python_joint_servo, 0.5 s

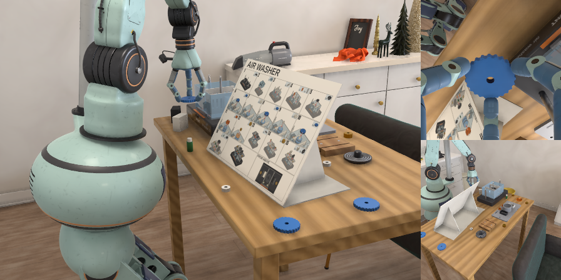R joints -46 4 136 -11 34 45, 208 231 148, 1 1 -100, 98 18 1, 51, tips 0 -33 147, 28 17 147, -30 18 146. Torso joints 259. Base. Camera -146 -1126 496, 28 90 -34, 95 -31 -4
arm.servo_j([-0.809, 0.076, 2.366, -0.198, 0.595, 0.782])
arm.gripper.move(0.051)
arm.move_thumb(0.000, -0.033, 0.147)
arm.move_index(0.028, 0.017, 0.147)
arm.move_middle(-0.030, 0.018, 0.146)
torso.move(0.259)
base.move(0.000, 0.000, 0.000)

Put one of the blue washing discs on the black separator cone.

arm.servo_j([-0.794, 0.171, 2.006, -0.140, 0.862, 0.797])
arm.gripper.move(0.036)
arm.move_thumb(0.000, -0.029, 0.146)
arm.move_index(0.024, 0.014, 0.145)
arm.move_middle(-0.025, 0.015, 0.145)
